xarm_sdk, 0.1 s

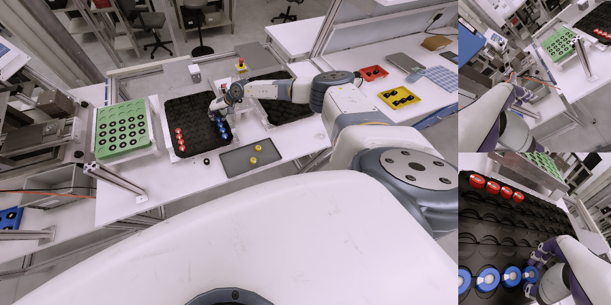R 625 -183 912, 0 0 -100, 60 80 0, 27, tips 14 25 124, 24 66 125, 6 67 125, -10 43 56, -22 42 51. L 163 496 1257, 0 0 -100, -100 0 0, 96, tips 15 12 123, 21 -106 124, 4 -106 125, -13 -107 122, -28 -104 102. Base. Head -23 62. Camera 109 -25 1537, 44 -19 -88, -39 -92 0
right.set_servo_cartesian([625.1, -183.0, 912.5, 179.9, 0.1, 143.0])
right.set_gripper_position(235)
right.move_thumb(13.7, 25.2, 123.9)
right.move_index(23.9, 66.5, 125.2)
right.move_middle(6.1, 67.0, 125.3)
right.move_ring(-10.3, 43.1, 55.6)
right.move_little(-21.9, 41.6, 50.7)
left.set_servo_cartesian([162.8, 495.6, 1256.8, -180.0, 0.0, -89.9])
left.set_gripper_position(850)
left.move_thumb(15.0, 12.0, 123.1)
left.move_index(21.1, -105.6, 124.2)
left.move_middle(4.0, -106.2, 125.3)
left.move_ring(-12.6, -106.9, 121.5)
left.move_little(-28.2, -104.4, 102.2)
base.move(0.0, 0.0, 0.0)
head.move(-23.1, 61.8)

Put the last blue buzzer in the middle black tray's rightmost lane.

right.set_servo_cartesian([625.2, -183.1, 911.6, 179.9, 0.0, 143.0])
right.set_gripper_position(338)
right.move_thumb(14.7, 19.2, 123.9)
right.move_index(23.9, 73.5, 125.2)
right.move_middle(6.1, 74.0, 125.2)
right.move_ring(-9.3, 39.1, 58.6)
right.move_little(-20.9, 38.6, 53.7)
left.set_servo_cartesian([163.1, 495.5, 1256.8, -180.0, 0.0, -89.9])
base.move(0.0, 0.2, 0.0)
head.move(-23.0, 61.7)
